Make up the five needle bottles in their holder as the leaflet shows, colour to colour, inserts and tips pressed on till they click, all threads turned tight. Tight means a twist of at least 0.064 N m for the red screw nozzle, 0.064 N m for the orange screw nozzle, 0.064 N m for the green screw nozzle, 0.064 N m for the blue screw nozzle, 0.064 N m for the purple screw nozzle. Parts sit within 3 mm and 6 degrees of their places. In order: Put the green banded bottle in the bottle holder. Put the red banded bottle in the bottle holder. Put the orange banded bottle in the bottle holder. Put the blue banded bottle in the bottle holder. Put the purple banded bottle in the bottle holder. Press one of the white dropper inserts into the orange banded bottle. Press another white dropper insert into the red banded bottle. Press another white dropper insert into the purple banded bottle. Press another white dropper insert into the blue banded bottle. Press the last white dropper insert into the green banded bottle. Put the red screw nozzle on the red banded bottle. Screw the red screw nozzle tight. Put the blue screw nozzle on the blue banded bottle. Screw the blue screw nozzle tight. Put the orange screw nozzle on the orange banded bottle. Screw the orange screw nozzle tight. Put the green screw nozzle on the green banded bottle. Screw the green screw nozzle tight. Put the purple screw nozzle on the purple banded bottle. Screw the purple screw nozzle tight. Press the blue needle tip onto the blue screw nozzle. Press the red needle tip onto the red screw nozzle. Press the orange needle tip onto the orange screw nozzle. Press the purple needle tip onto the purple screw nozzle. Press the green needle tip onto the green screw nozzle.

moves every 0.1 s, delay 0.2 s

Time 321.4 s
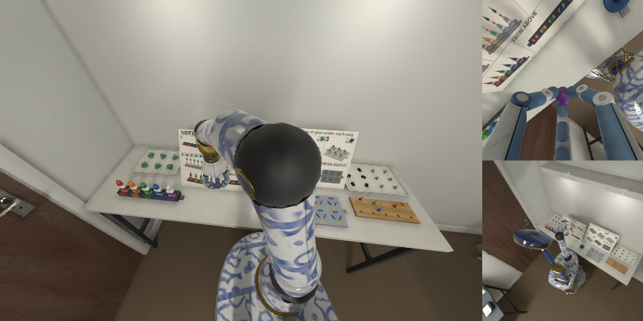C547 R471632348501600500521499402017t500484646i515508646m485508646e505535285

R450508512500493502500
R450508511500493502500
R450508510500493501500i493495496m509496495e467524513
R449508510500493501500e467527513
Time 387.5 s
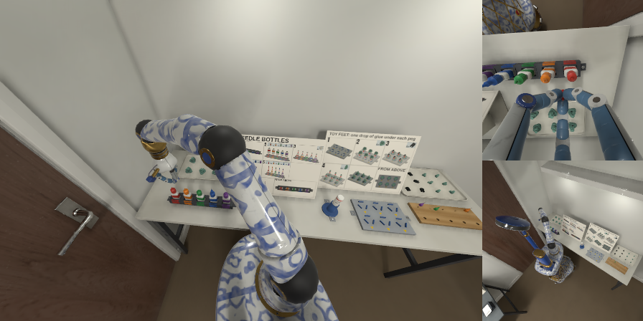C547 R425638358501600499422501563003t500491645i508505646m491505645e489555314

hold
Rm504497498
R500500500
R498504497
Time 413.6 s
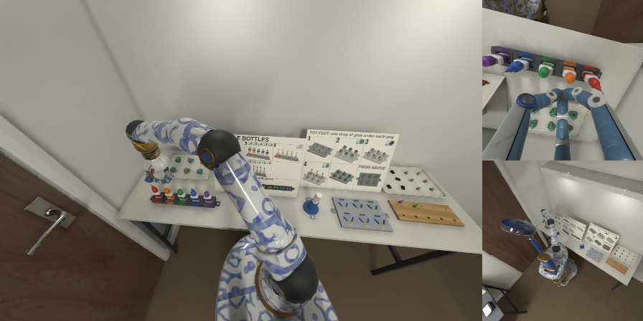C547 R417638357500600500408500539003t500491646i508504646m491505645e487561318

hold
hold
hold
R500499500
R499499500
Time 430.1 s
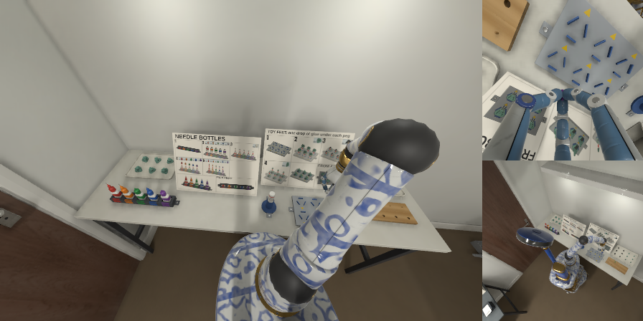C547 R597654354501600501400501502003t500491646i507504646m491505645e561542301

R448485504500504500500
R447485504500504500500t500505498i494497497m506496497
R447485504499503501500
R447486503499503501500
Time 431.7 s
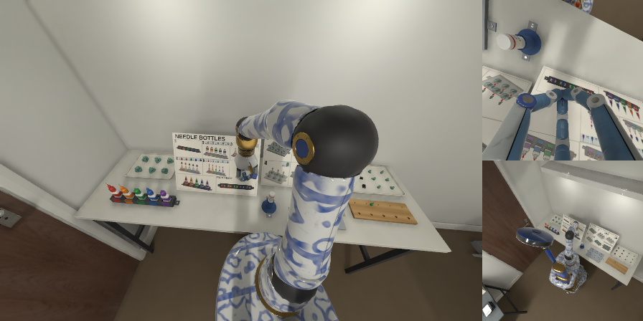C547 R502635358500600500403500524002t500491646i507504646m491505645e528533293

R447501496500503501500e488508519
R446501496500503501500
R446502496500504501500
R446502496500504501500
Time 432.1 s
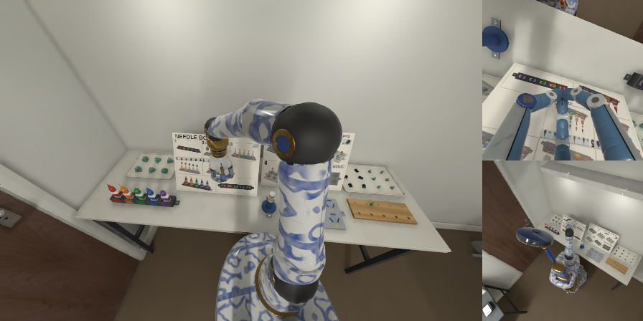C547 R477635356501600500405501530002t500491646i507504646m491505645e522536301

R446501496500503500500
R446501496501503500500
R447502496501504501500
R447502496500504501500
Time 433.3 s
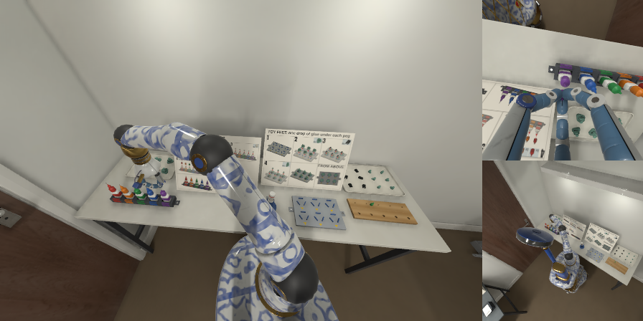C547 R409639352501600500410501544002t500491646i507504646m491505645e480566317

hold
hold
hold
hold
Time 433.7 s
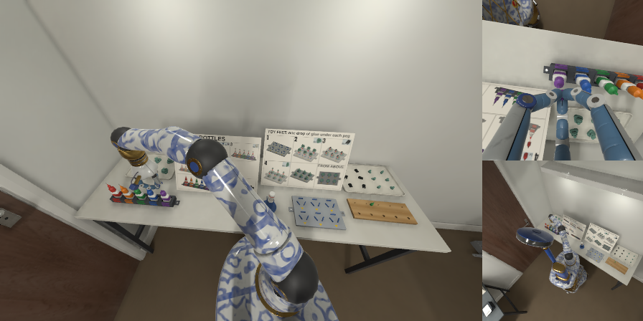C547 R408640352500600500411500545002t500491646i507504646m491505645e480566317

hold
R501500500
hold
R501499500
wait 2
R503504502
R505509503i494498497m505496497
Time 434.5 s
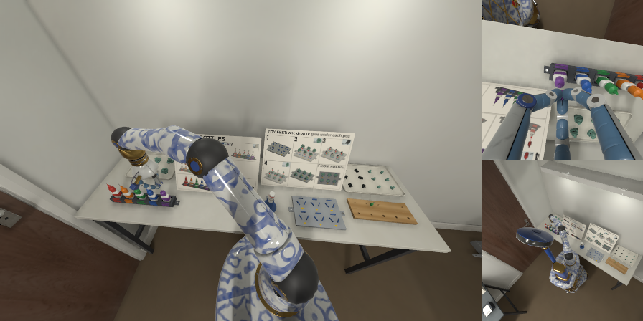C547 R408640352500600500411500545002t500491646i507504646m491505645e480565317

R504511502
R502511500
R501510500
R500509500
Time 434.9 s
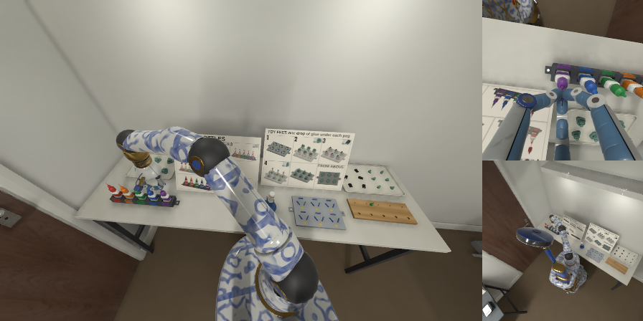C547 R410644353500600500411500545002t500491646i507504646m491504645e481565318

Ri496497498m505498498
Rm506497497
R500502500i496497498
Rt499504498
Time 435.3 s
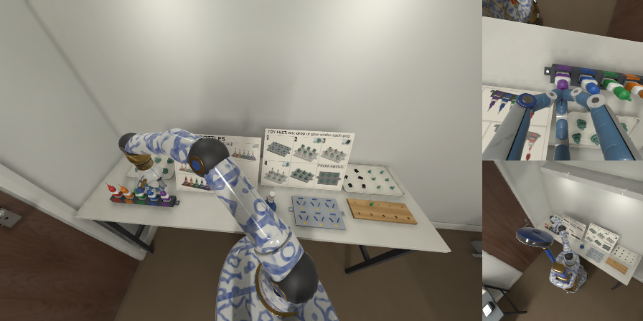C547 R410646353500600500411500545002t500492646i507504645m491504645e481566318

Rt499504498m506497497
R500504500t499504498
R500506500
R500507500
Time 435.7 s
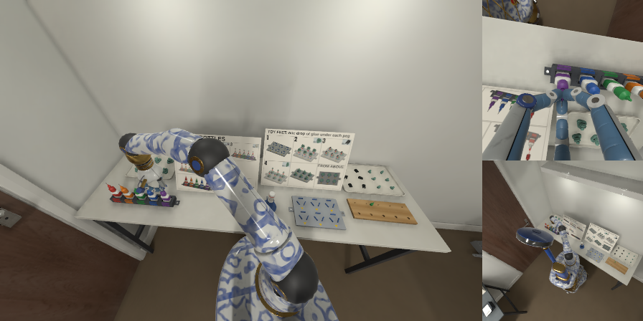C547 R410647353500600500411500545001t500492645i507504646m491504645e481566318

R500509500
R500510500
R500509500
R500508500
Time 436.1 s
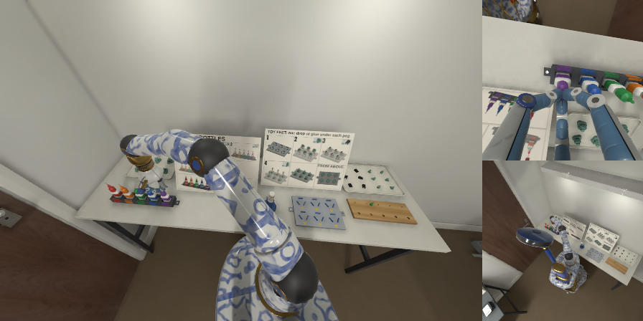C547 R410648353500600500411500545001t500492645i507504645m491504645e480567319

R500508500t499503498i497497498m505499498
Rt500503499i495497497m505498498
hold
R500506500
R500501500
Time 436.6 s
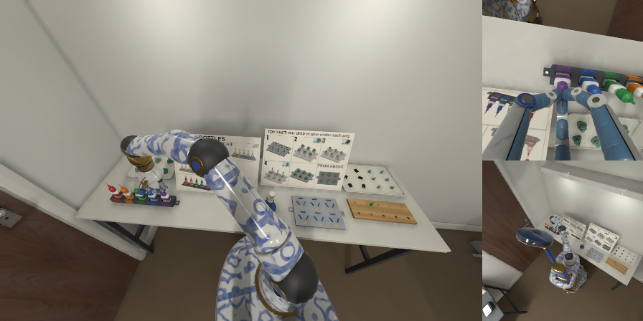C547 R409649353500600500411499545002t500492645i507504645m491504645e480567319

R500496500
R500493500
R500492500t500504498i494496497m506497497
R500494500
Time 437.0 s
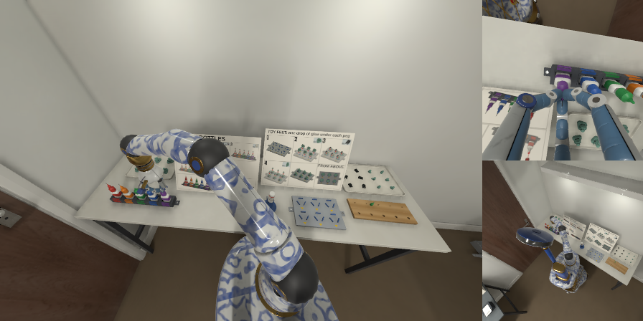C547 R410648353500600500411500545002t500491646i507504645m491504645e481566318

hold
hold
hold
R500503500
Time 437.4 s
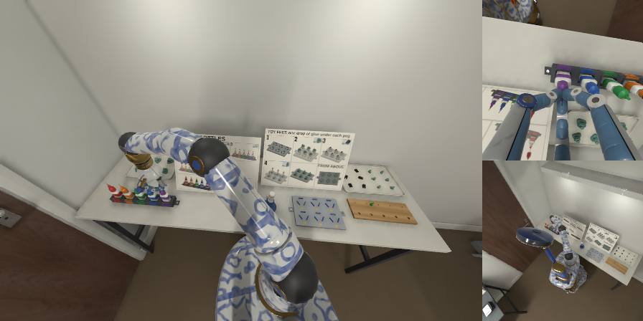C547 R410645353500600500411500545002t500491646i507504645m491504645e481566318

R500506500
R500506500
R500504500t500503498i495497497m505498497
Rt500501499i498499499m502499499
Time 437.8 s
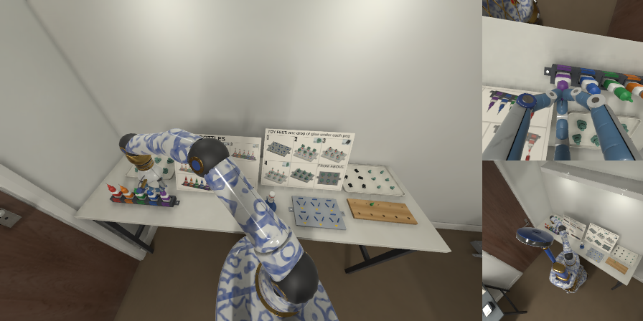C547 R410647353500600500411500545002t500491646i507504645m491504645e481566318

Rt500499500i501500500m499500500
Rt500499500i501501500m499501500
Rt500498500i502501500m498501500
Rt500497500i502501500m498502500
Rt500493500i506504500m494504500
Rt500493501i508505501m494504501
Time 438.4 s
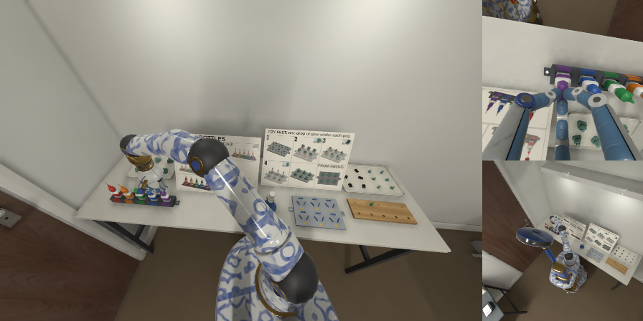C547 R410648353500600500411500545005t500489646i508505645m489505645e480567318

Rt500494501m496503501
Ri504502501
hold
hold
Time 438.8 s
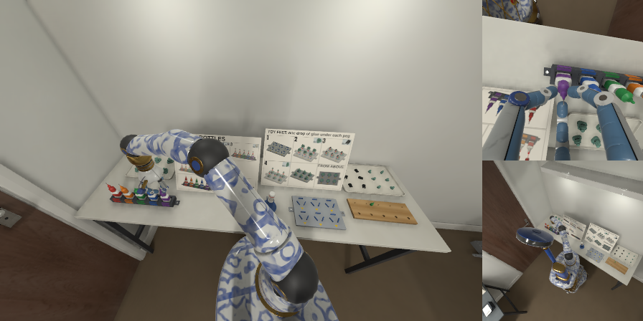C547 R410648353500600500411500545020t500482646i516509646m484509646e480567318

R500490500
R502479500
R514475499
R528477498
R542484498
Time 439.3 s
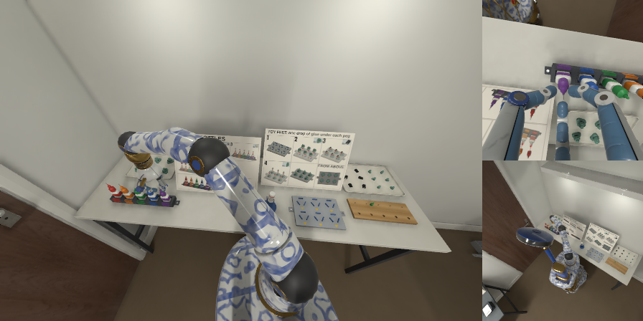C547 R410643353500600500411500545021t500481647i516509646m484509646e481565318

R551491498500501500500e540468493
R554495498
R555497498
R555497497499501499500
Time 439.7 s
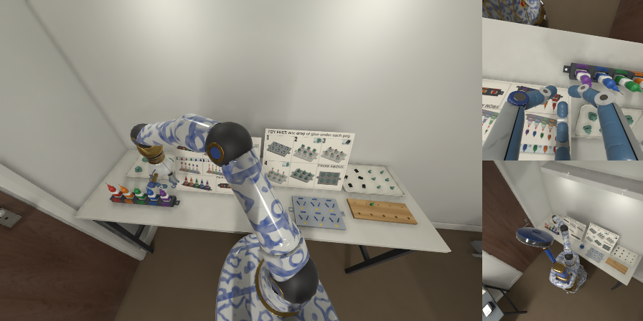C547 R427637352499600501411499546021t500481647i516509646m484509646e496551314

R555497498
R555497498499501499500
R555497498
R555497498500501500500
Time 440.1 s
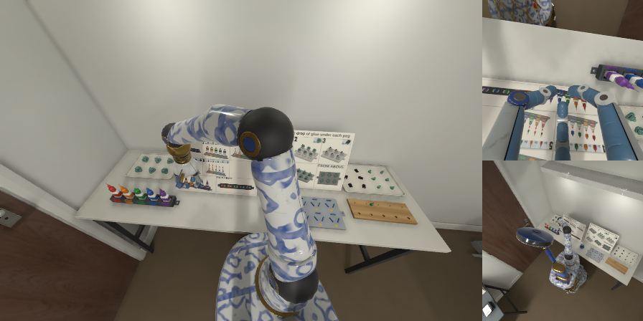C547 R452635351499600501412499547021t500481647i516509646m484509646e511540306

R555497498
R555498498499501499500
R555498499
R555499499500501499500
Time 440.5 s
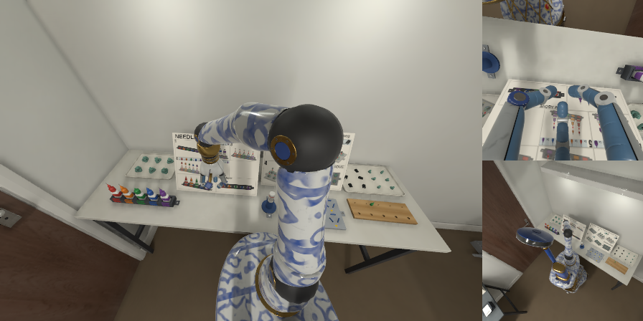C547 R476634349499600501412498548021t500481647i516509646m484509646e522534294

R555500499
R555502499500501499500
R555503500
R555504500500501499500
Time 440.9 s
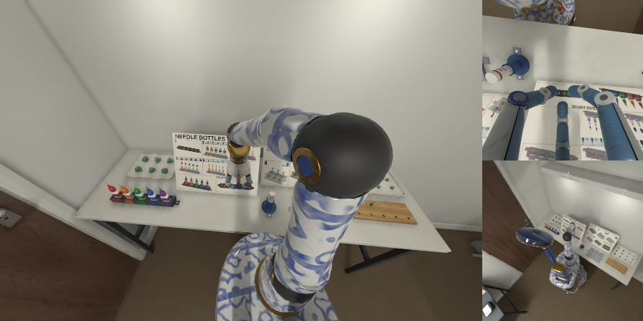C547 R500634348499600501413499549021t500481647i516509646m484509646e527531284

R555505500
R555506500500501499500
R555507500
R555507501500501499500
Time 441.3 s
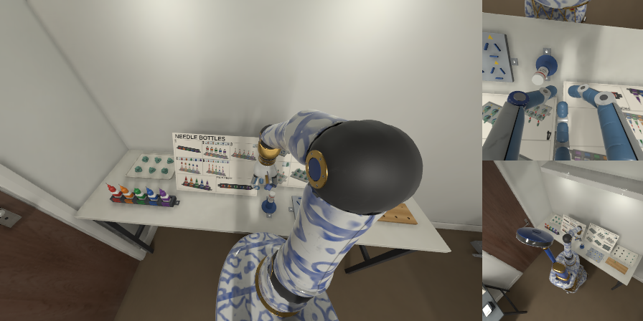C547 R525636348499600500414499550021t500481647i516509646m484509646e530530280

R555507501500501499500
R555507500500501499500
R556507501
R556508501500501499500
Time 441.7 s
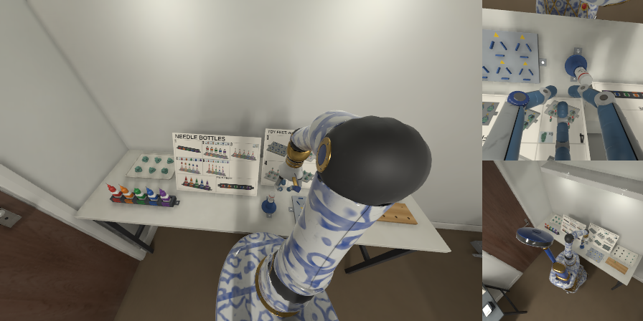C547 R552639347499600500414499552021t500481647i516509646m484509646e536531284

R555509501
R555509501501501499500
R555509501
R555510501500501499500
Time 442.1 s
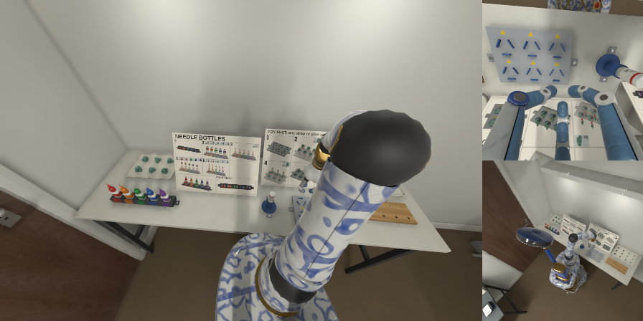C547 R573642347499600500415499553021t500481647i516509646m484509646e542533290

R555510502500501499500
R556510502
R555510501501501499500
R555511501
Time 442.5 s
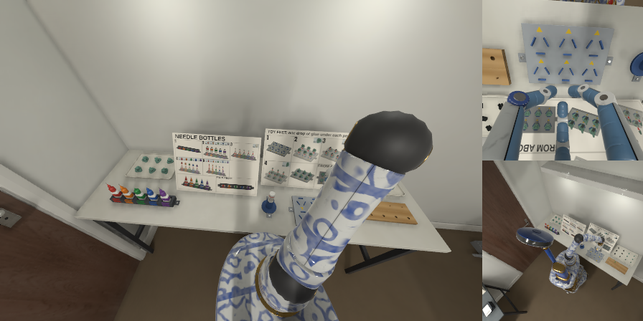C547 R597646347499600500416499554021t500481647i516509646m484509646e554538298

R555511501501501499500
R555511501
R555511501500501499500
R555511501
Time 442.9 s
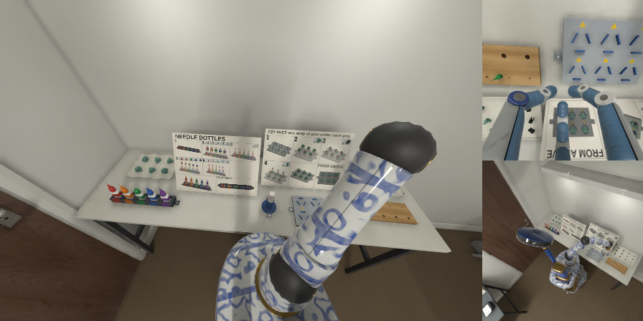C547 R621650347499600500416499555021t500481647i516509646m484509646e568547304

R554511501501501499500
R549512501
R542512501501501498500
R531513501
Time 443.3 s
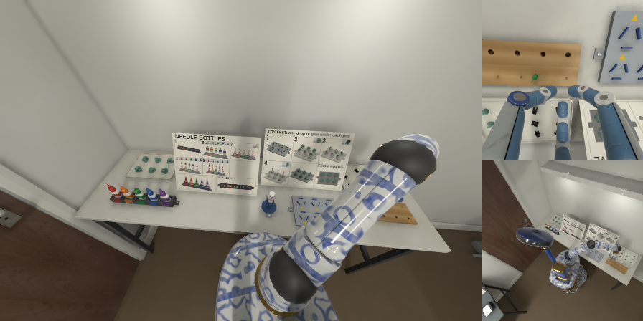C547 R645654347499600500417499556021t500481647i516509646m484509646e583561308

R520512500500501499500
R510508500
hold
R500500501
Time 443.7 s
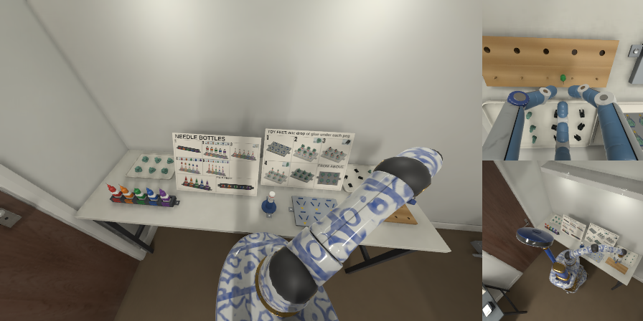C547 R659660347499600500418500557021t500481647i516509646m484509646e593574309

hold
R500501500
R496504495
R493508491
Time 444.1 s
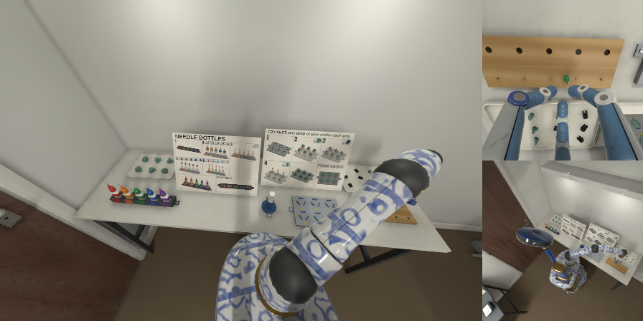C547 R660660347500600500418500557021t500481647i516509646m484509646e593575309

R495513494
R498518498
R499518500
R499513500
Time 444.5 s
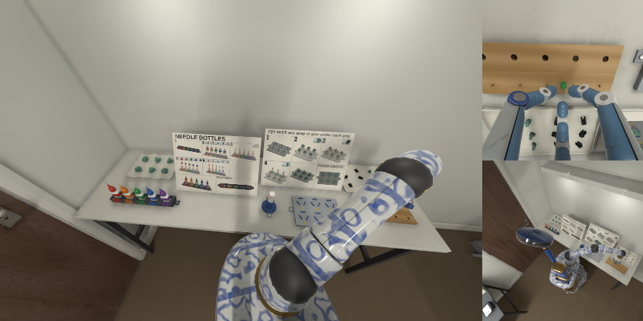C547 R659664345500600500418500557021t500481647i516509646m484509646e593573308

R499507500
hold
hold
Rt500503500i498499500m502499500
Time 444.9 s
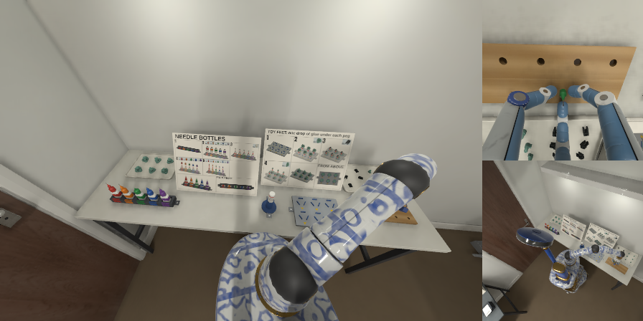C547 R658670345500600500418500557021t500481647i516509646m484509646e594576309

Rt500505500i496498500m503498500
Rt500505500m504498500
Rt500505500i496498500m504498500
Rt500505500i496498500m504498500
Rt500505500i496498500m504498500
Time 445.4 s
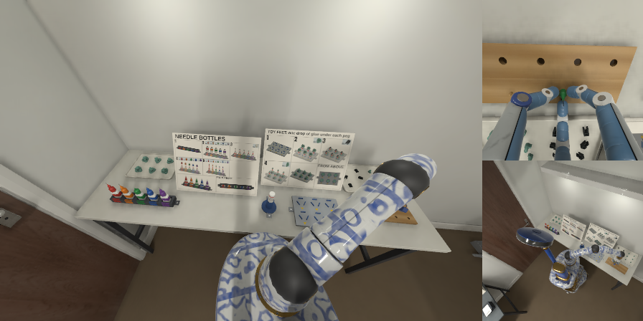C547 R658670345500600500418500557015t500485647i513508646m486508646e594576309

Rt500503500i496497500m504498500
Rt500501500i499499500m500499500
Rt500504498i495497497m504497498
R500501500t500507497i492495495m507496496
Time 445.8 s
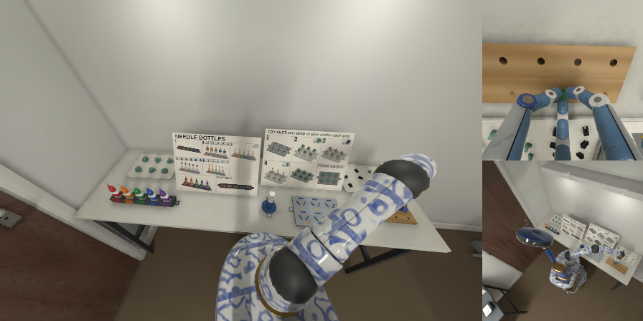C547 R658670345500600500418500557007t500489647i511507647m490506647e594576309

Rt500506496
Rt500507497m507496496
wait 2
R500496500
R500491499
R499489492
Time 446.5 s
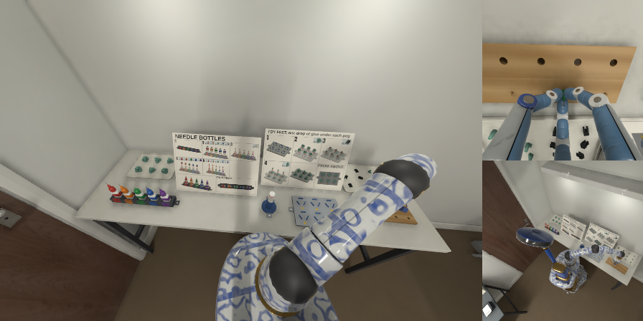C547 R658670345500600500418500557004t500491647i509506646m491505646e594576309

R499490485t500502499i496497498m504498499
R499492484
R499494486m504499498
R499497491i495498498
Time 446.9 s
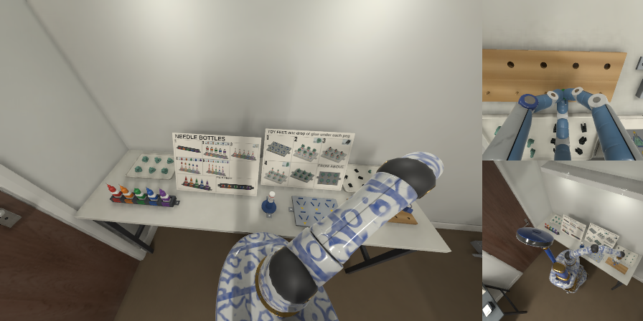C547 R658666342500600500418500557000t500493646i508505646m492504645e593572307

hold
hold
R500500500i494498497
hold
